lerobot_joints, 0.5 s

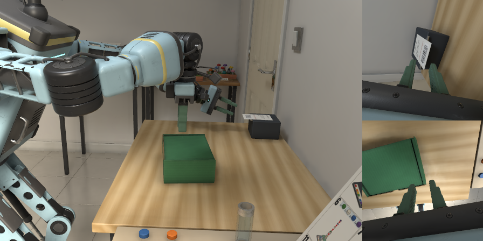R joints 112 37 -74 88 86 -103 47, 562 -223 176, -1 0 -100, 4 -100 0, 28. L joints 110 33 -105 73 7 -32 5, 788 224 106, 93 -10 -36, -35 4 -93, 28. Torso joints 402. Base. Camera 527 -1039 437, 4 96 -29, 100 -3 2
{"right_j1.pos": 112.3, "right_j2.pos": 37.5, "right_j3.pos": -74.3, "right_j4.pos": 88.0, "right_j5.pos": 85.9, "right_j6.pos": -103.0, "right_j7.pos": 47.4, "right_grip.pos": 25, "left_j1.pos": 109.6, "left_j2.pos": 32.8, "left_j3.pos": -105.4, "left_j4.pos": 72.5, "left_j5.pos": 6.8, "left_j6.pos": -32.4, "left_j7.pos": 5.2, "left_grip.pos": 26, "t1.pos": 402.4, "forward.pos": 0.0, "left.pos": 0.0, "turn_left.pos": 0.0}

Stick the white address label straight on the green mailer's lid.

{"right_j1.pos": 112.3, "right_j2.pos": 37.5, "right_j3.pos": -74.3, "right_j4.pos": 88.0, "right_j5.pos": 85.9, "right_j6.pos": -103.0, "right_j7.pos": 47.5, "right_grip.pos": 25, "left_j1.pos": 100.6, "left_j2.pos": 24.5, "left_j3.pos": -96.5, "left_j4.pos": 53.8, "left_j5.pos": -12.0, "left_j6.pos": -24.5, "left_j7.pos": 14.7, "left_grip.pos": 26, "t1.pos": 402.5, "forward.pos": -0.1, "left.pos": 0.0, "turn_left.pos": 0.0}
